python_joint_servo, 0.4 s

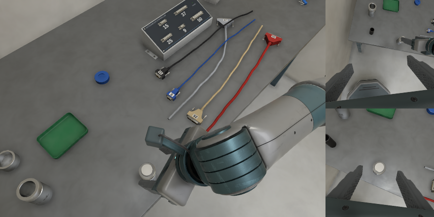R joints 51 41 -57 121 -137 95 59, 612 -201 958, 45 3 -89, 7 -100 0, 80. L joints 165 3 -147 136 122 -14 -88, 464 39 1217, 39 -19 -90, 9 -97 25, 128. Torso joints 782. Camera 515 -87 1475, 28 -42 -86, -83 -55 0
right.servo_j([0.886, 0.711, -0.999, 2.119, -2.394, 1.662, 1.033])
right.gripper.move(0.080)
left.servo_j([2.886, 0.053, -2.559, 2.368, 2.130, -0.242, -1.538])
left.gripper.move(0.128)
torso.move(0.782)

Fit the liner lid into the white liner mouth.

right.servo_j([0.904, 0.731, -0.995, 2.192, -2.358, 1.713, 1.077])
left.servo_j([2.885, 0.047, -2.564, 2.369, 2.127, -0.234, -1.535])
torso.move(0.783)
